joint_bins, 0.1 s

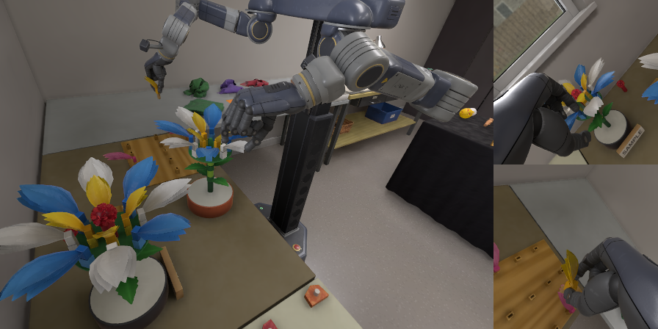R joints 32 100 -101 92 70 -101 124, 516 -223 319, -2 -1 -100, 39 -92 0, 3, tips 15 33 124, 16 58 125, 6 45 64, -10 41 57, -21 41 52. L joints 87 83 -77 92 107 -51 -28, 523 379 405, 31 -15 -94, -84 41 -35, 19, tips 15 -23 125, 15 -71 126, 7 -44 75, -10 -40 66, -21 -39 59. Torso joints 718. Base. Camera 737 711 625, -48 -67 -57, -84 53 9

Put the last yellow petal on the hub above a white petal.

126 132 132 131 128 132 117 0 128 128 128 128 128 128 128 128 128 128 128 128 128 128 128 128 128 128 128 128 128 128 50 128 128 128 128 128 128 128 128 128 128 128 128 128 128 128 128 128 128 128
